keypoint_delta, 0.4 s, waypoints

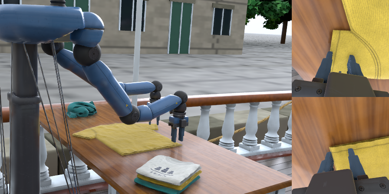R 198 577 1805, 0 100 0, -84 0 -53, 36. L 81 579 2113, 0 100 0, -100 0 -2, 36. Base. Camera 612, 1 20 98, 100 -6 0

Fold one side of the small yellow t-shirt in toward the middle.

R501516500498500501498499501 L500518500500501501500501501 B500500500
